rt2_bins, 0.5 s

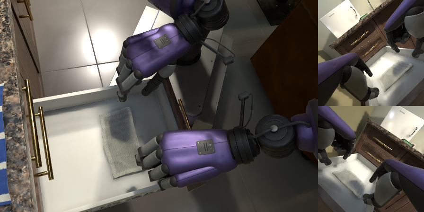R 512 -113 608, 24 -15 -96, 69 -67 28, 36, tips 26 38 217, 26 125 220, 11 77 130, -17 70 116, -37 69 104. L 697 15 609, 14 -27 -95, -40 86 -30, 36, tips 26 -39 218, 26 -125 220, 11 -76 130, -17 -70 116, -37 -68 104. Camera 915 -58 1373, -45 4 -89, -29 94 19

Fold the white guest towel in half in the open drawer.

0 122 127 159 139 135 128 200 128 128 128 128 128 128 128 128 128 128 128 128 128 128 128 131 133 159 138 136 128 201 128 128 128 128 128 128 128 128 128 128 128 128 128 128 128
